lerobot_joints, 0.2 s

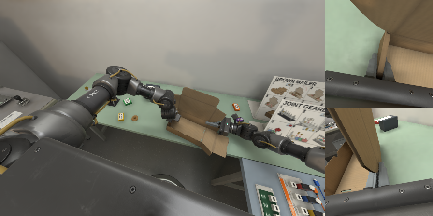R joints 62 43 -108 79 9 36 -120, 554 -146 64, 18 95 -27, 98 -19 -1, 3. L joints 78 14 -110 96 -56 -41 -26, 553 75 24, 49 -9 -87, -20 -98 -1, 10. Torso joints 732. Base. Camera 115 23 663, 60 19 -78, 30 -95 0
{"right_j1.pos": 62.2, "right_j2.pos": 42.5, "right_j3.pos": -107.9, "right_j4.pos": 79.1, "right_j5.pos": 8.7, "right_j6.pos": 36.4, "right_j7.pos": -119.6, "right_grip.pos": 2, "left_j1.pos": 77.9, "left_j2.pos": 14.0, "left_j3.pos": -110.5, "left_j4.pos": 96.4, "left_j5.pos": -55.8, "left_j6.pos": -41.5, "left_j7.pos": -26.0, "left_grip.pos": 9, "t1.pos": 732.4, "forward.pos": 0.0, "left.pos": 0.0, "turn_left.pos": 0.0}

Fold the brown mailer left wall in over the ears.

{"right_j1.pos": 62.4, "right_j2.pos": 42.7, "right_j3.pos": -107.9, "right_j4.pos": 79.2, "right_j5.pos": 8.4, "right_j6.pos": 36.3, "right_j7.pos": -119.4, "right_grip.pos": 0, "left_j1.pos": 77.9, "left_j2.pos": 14.1, "left_j3.pos": -110.3, "left_j4.pos": 96.5, "left_j5.pos": -55.6, "left_j6.pos": -42.0, "left_j7.pos": -26.2, "left_grip.pos": 8, "t1.pos": 730.6, "forward.pos": 0.3, "left.pos": 0.0, "turn_left.pos": -0.1}
